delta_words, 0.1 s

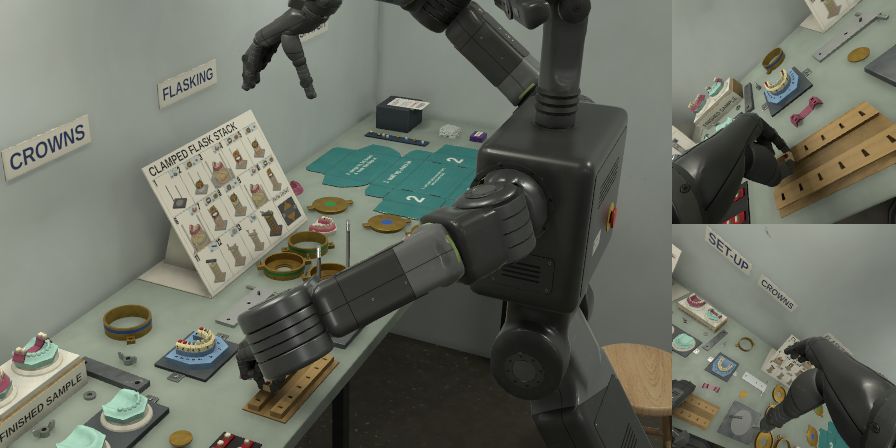R -94 434 1429, 0 100 0, -90 0 45, 96, tips 15 -12 123, 21 106 124, 4 106 125, -13 107 122, -28 104 102. L -119 916 1281, 0 100 0, 89 0 -45, 3, tips 15 -33 124, 16 -58 126, 6 -44 70, -10 -40 63, -21 -39 56. Base. Camera 944, 0 43 90, 100 0 0

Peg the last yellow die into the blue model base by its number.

R right 0 L right 0 close 3t501488497i502513496m500500497r500500497l500500498 B500500500
